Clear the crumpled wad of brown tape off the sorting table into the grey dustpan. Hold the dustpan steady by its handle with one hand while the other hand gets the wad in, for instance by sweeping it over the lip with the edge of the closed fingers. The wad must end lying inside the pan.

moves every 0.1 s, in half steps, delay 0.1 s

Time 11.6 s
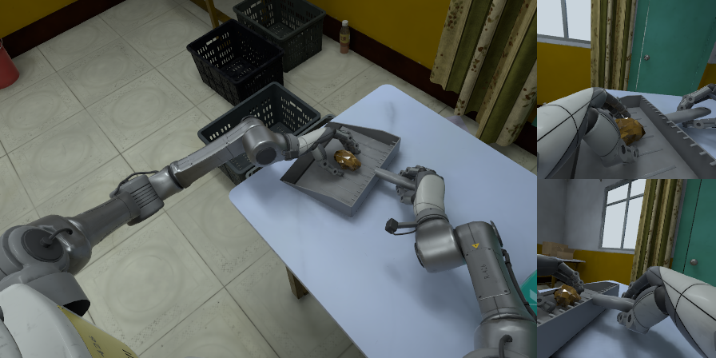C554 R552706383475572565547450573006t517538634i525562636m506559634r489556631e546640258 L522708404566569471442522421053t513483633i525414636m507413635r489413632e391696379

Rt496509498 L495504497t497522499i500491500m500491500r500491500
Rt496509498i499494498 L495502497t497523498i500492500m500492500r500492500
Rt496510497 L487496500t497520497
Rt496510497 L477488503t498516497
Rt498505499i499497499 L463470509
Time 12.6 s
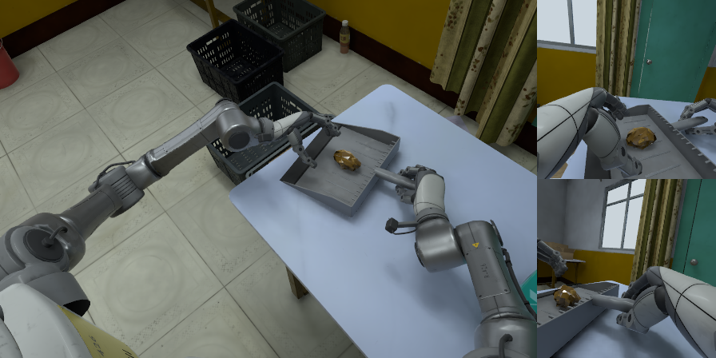C554 R552706383475572565547451573010t516535635i525563636m506559634r489557631e547639258 L506694408566570472443522421079t510499633i525404636m507404635r489403632e377690383

Rt499496499i500505500m500506500r500506500 L435430498
Rt499492499i499511500m500510501r500508499 L439436497e457470511
Rt498488499i499512500m500513501r500513500 L450448498
Rt498486499i500511500m500513501r500516500 L465462497
Rt498489500i500510500m500512500r500512500 L480478498
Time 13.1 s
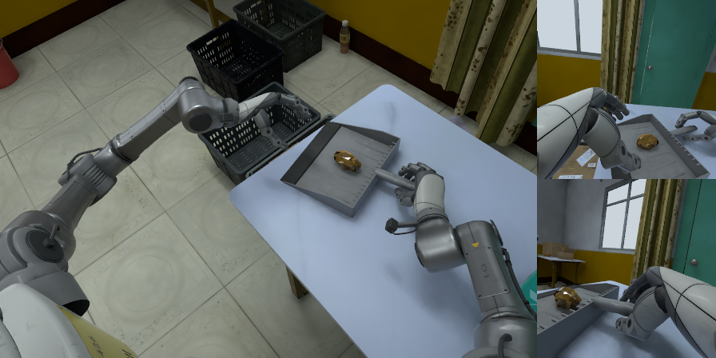C554 R552705383475572565547450573028t515527634i525573635m506570635r489566631e546639258 L490677409566570472443523421075t511495634i525404636m507404635r489403632e363682387

Ri500509500m500511500r500512500 L493490498
Rt500498501m500507500r500509500
hold
Rt500501500
hold
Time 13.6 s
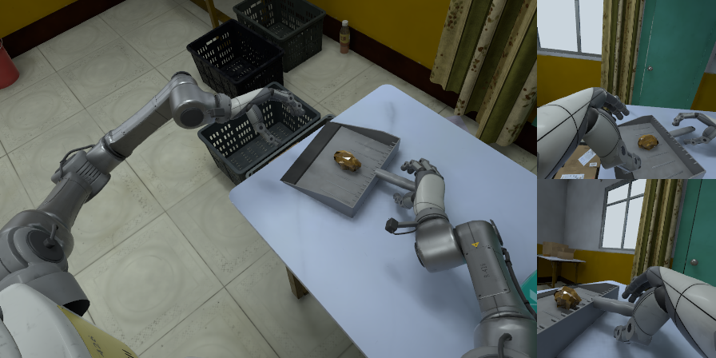C554 R552706383475572565547451573053t513516634i525585635m506585635r489585631e546639259 L487675409566570471442522421075t511495634i525404636m507404635r489403632e361680387

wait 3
R502486483
R505470468
R509456450 L499496496
R509444437 L499496496
R508436430
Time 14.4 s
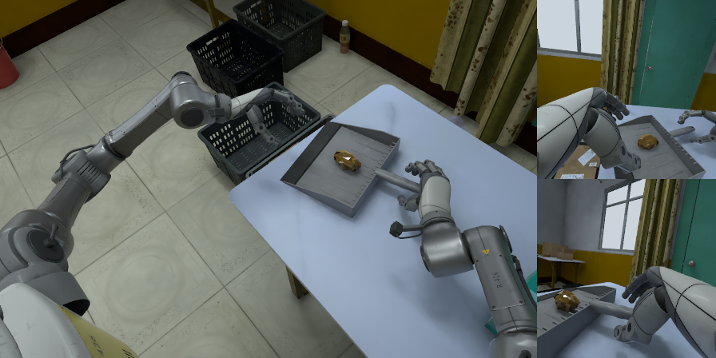C554 R553700377476572565547450573052t513517634i525585635m506585635r489585631e550636251 L487675409566570471442522421075t511495634i525404636m507404635r489403632e361680387

R503434429
R498432430
R495432430e509440431
R495436433e504434441
R494442441
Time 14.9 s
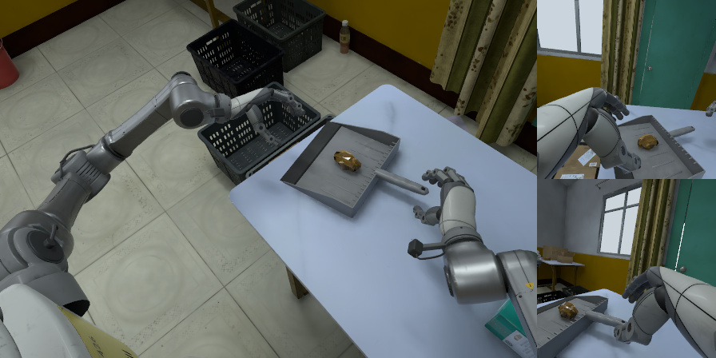C554 R556682359476572565547450573052t513517634i525585635m506585635r489585631e556626229 L487675409566570471442522421075t511495634i525404636m507404635r489403632e361680387

R494456457
R492472471
R493486485
hold
hold
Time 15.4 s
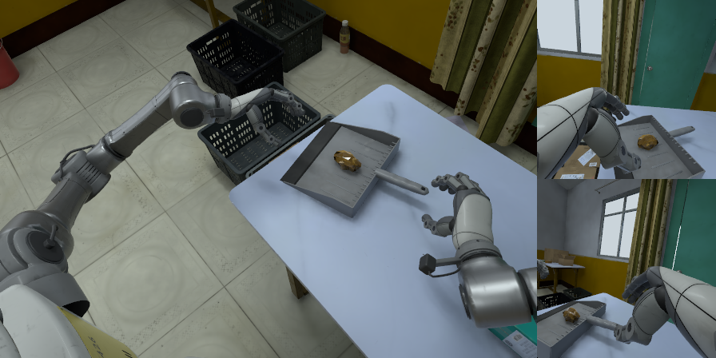C554 R555672348475572565547450573052t513517634i525585635m506585635r489585631e556616218 L487675409566570471442522421075t511495634i525404636m507404635r489403632e361680387

hold
R498498497
hold
hold
hold
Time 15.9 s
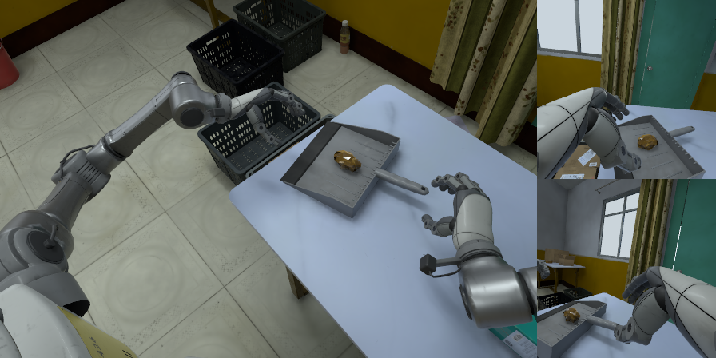C554 R555672348475572565547450573052t513517634i525585635m506585635r489585631e556615219 L487674409566570471442522421075t511495634i525404636m507404635r489403632e361680387

hold
hold
hold
hold
hold
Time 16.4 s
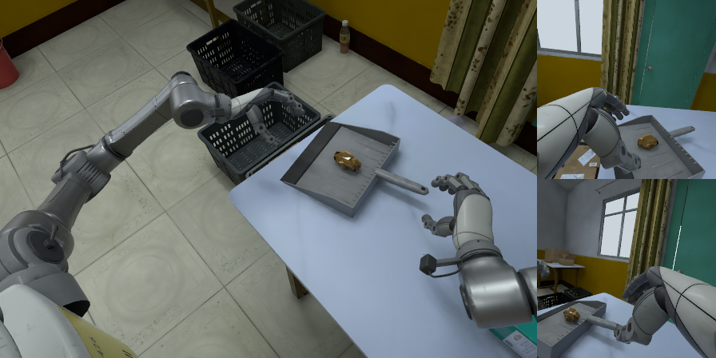C554 R555672348475572565547451573052t513517634i525585635m506585635r489585631e556615219 L487675409566570471442522421075t511495634i525404636m507404635r489403632e361680387

hold
hold
hold
hold
hold
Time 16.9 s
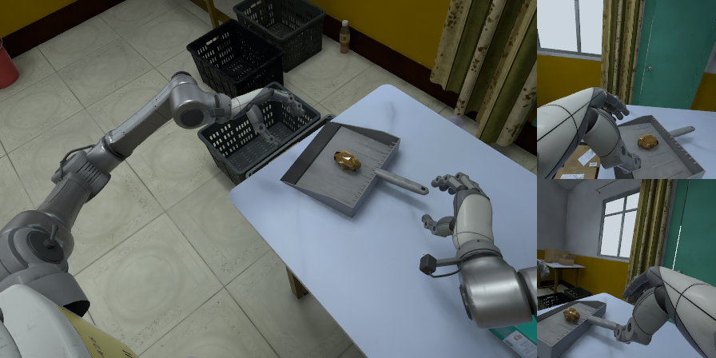C554 R555672348475572565547451573052t513517634i525585635m506585635r489585631e556615219 L487675409566570471442522421075t511495634i525404636m507404635r489403632e361680387

done
